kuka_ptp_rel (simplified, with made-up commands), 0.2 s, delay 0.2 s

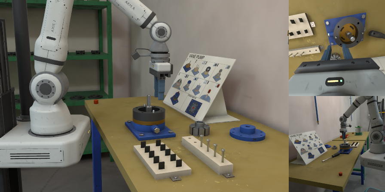R joints -1 6 124 1 50 -11, 443 13 149, 0 2 -100, -20 98 2, 36. Torso joints 435. Base. Camera 352 -1056 368, 3 98 -20, 100 -3 0

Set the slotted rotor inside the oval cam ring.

PTP_REL {A1 -0.34, A2 5.99, A3 -6.34, A4 -0.44, A5 0.04, A6 8.76}
